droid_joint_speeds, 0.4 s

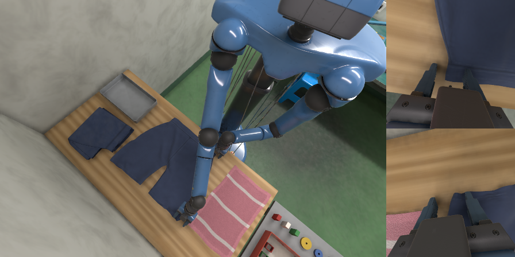R joints -17 47 25 -24 -45 45, 758 -76 20, 54 -14 -83, -26 -97 0, 59. L joints -51 -5 110 -6 -97 35, 319 -42 17, 17 -4 -98, -26 -97 0, 56. Torso joints 692. Base. Camera 678 -135 1178, -36 -9 -93, -42 90 8

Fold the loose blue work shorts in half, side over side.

[0.00, 0.10, -0.25, -0.06, 0.13, 0.08, 0.37, 0.00, 0.00, -0.03, 0.00, 0.03, 0.00, 0.41, -0.001, 0.000, 0.000, 0.000]
